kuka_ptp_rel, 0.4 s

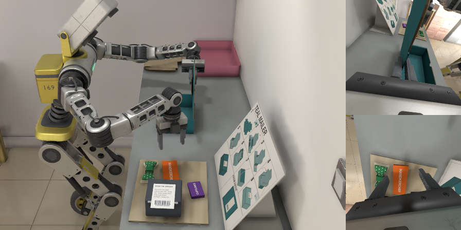R joints 80 65 -72 100 -92 100 -75, 438 -339 106, 0 0 -100, 94 33 0, 80. L joints 67 27 -48 60 118 -82 110, 559 73 164, -8 -90 -42, -100 9 0, 9. Torso joints 332. Base. Camera 380 -1558 1001, 4 85 -53, 100 -5 0

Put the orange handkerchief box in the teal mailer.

R: PTP_REL {A1 -4.33, A2 6.21, A3 -0.31, A4 -4.71, A5 -1.66, A6 -4.95, A7 4.34}
L: GRIP(9.4)
